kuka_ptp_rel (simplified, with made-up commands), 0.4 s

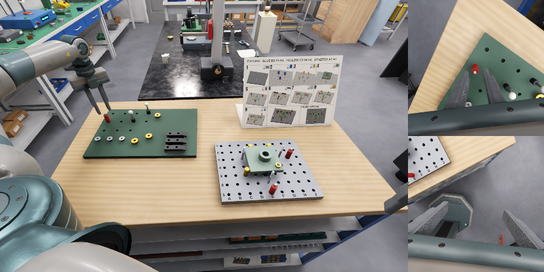R joints 102 55 -85 129 -75 98 -105, 453 -260 224, 0 0 -100, 0 -100 0, 128. L joints 80 85 -82 75 -90 88 -118, 463 759 88, 0 0 -100, 96 -29 0, 32. Torso joints 724. Base. Head 31 45. Camera 124 43 582, 61 36 -71, 51 -86 0

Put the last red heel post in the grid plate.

L: PTP_REL {A1 -1.62, A2 0.11, A3 -0.79, A4 -0.08, A5 0.54, A6 -2.34, A7 -0.21}
